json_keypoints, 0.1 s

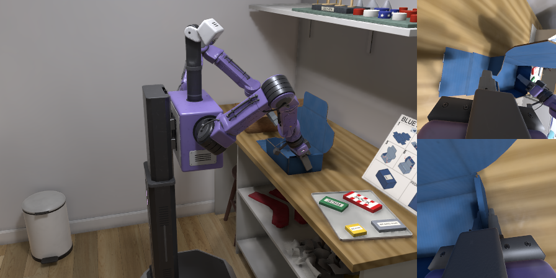R 503 -145 32, 47 1 -88, 2 -100 0, 12. L 496 187 115, 46 -50 -74, 0 -83 56, 0. Base. Camera -260 -1583 778, 21 91 -37, 97 -23 -1
{"right": {"points": [446.7, -145.6, 138.5, 502.5, -128.6, 32.4, 503.1, -161.0, 32.5]}, "left": {"points": [440.6, 246.8, 203.4, 495.6, 178.9, 120.5, 495.5, 195.5, 109.3]}, "base": [0.0, 0.0, 0.000]}

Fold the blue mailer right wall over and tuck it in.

{"right": {"points": [446.8, -174.1, 138.4, 502.7, -162.3, 32.4, 502.9, -182.7, 32.2]}, "left": {"points": [460.9, 280.7, 193.6, 496.5, 205.9, 106.1, 496.1, 222.2, 94.4]}}
